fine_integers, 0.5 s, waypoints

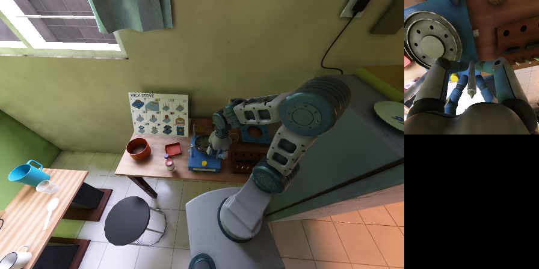R 372 -8 126, 0 0 -100, -96 -27 0, 27, tips 0 -23 157, 23 0 157, 0 23 157, -23 0 157. Base. Head -11 52. Camera 14 149 773, 60 -12 -79, -19 -98 0
37171,-845,12649,-25066,18914,19,2714,0,-2344,15732,2289,0,15706,0,2270,15695,-2277,0,15722,0,0,0,-1923,9125

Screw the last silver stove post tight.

37125,-899,12719,-24576,19526,-11,1064,0,-1744,15532,1489,0,15406,0,1470,15395,-1477,0,15422,1,0,2,-1898,9117
